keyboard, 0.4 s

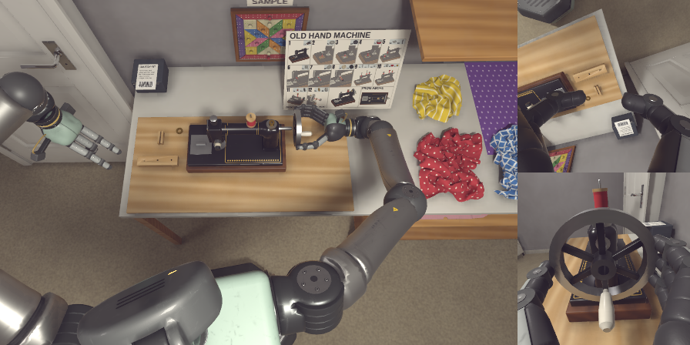R 125 1016 523, -100 0 -1, -1 0 100, 114, tips 0 -67 145, 23 59 147, 0 65 147, -23 59 147. L -475 832 378, 0 100 -1, -91 0 40, 38, tips 0 29 129, 23 -102 129, 0 -27 131, -23 -103 129. Base. Camera 1199, -1 94 34, 100 1 0

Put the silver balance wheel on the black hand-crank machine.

R> a8 s1 x15
